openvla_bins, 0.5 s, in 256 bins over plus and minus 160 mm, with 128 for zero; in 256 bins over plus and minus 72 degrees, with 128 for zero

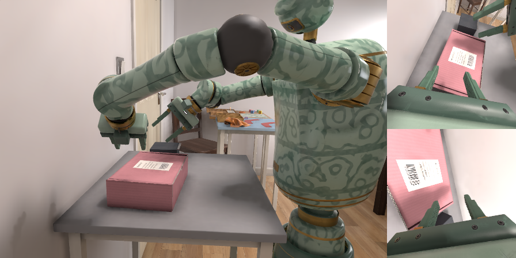R -108 8 922, -76 63 14, -65 -75 -12, 60. L -174 43 741, -3 55 84, 100 4 2, 60. Base. Camera 369, 2 -98 -20

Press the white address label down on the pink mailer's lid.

131 115 144 129 127 128 139 137 123 108 128 128 128 139 128 128 128
